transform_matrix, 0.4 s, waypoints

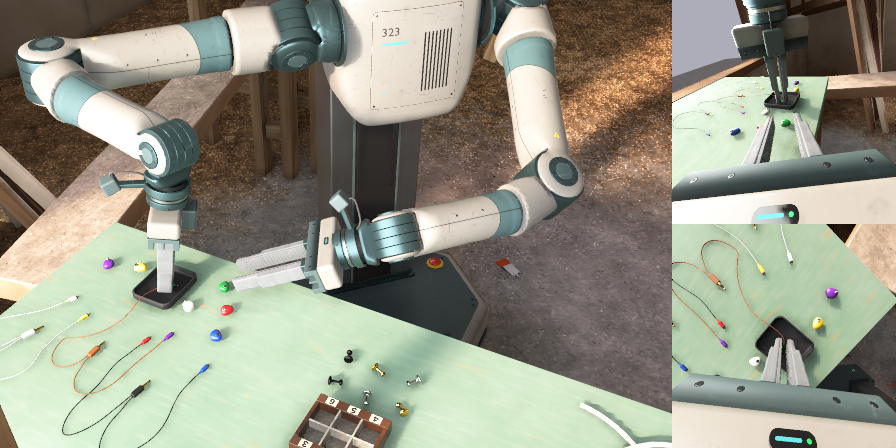R 405 -557 18, -4 -15 -99, -97 22 0, 9. L 447 -433 36, -33 -89 -33, -94 35 0, 35. Camera 1358 -577 830, -76 25 -61, 31 95 0
right matrix: -0.220 -0.975 -0.036 0.405 -0.963 0.223 -0.148 -0.557 0.153 0.002 -0.988 0.018; gripper: 0.009
left matrix: -0.117 -0.938 -0.327 0.447 -0.305 0.348 -0.887 -0.433 0.945 -0.004 -0.326 0.036; gripper: 0.035

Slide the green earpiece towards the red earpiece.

right matrix: -0.210 -0.977 -0.035 0.405 -0.965 0.213 -0.150 -0.557 0.154 0.002 -0.988 0.018; gripper: 0.020
left matrix: -0.116 -0.938 -0.326 0.445 -0.305 0.346 -0.887 -0.437 0.945 -0.004 -0.326 0.032
